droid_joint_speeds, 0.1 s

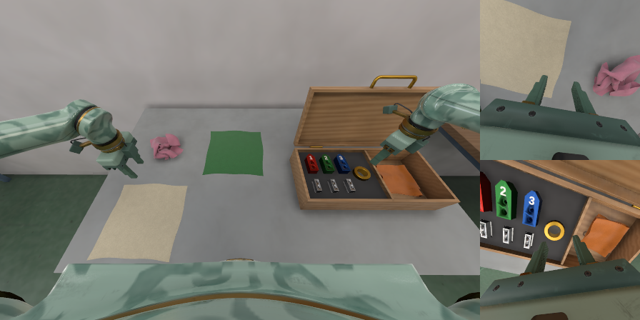R joints 87 74 -94 92 115 -94 17, 441 -470 162, 0 -1 -100, 51 -86 0, 49. L joints 86 68 -99 108 -124 89 -75, 419 356 132, 0 -1 -100, 100 0 0, 48. Torso joints 386. Base. Head 0 54. Camera 123 0 593, 58 0 -81, 0 -100 0

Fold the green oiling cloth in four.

[0.01, -0.03, 0.00, 0.13, -0.01, -0.04, 0.05, 0.56, 0.02, -0.08, 0.01, -0.04, 0.01, 0.03, 0.02, 0.56, 0.000, 0.000, 0.000, 0.00, 0.00, 0.00]
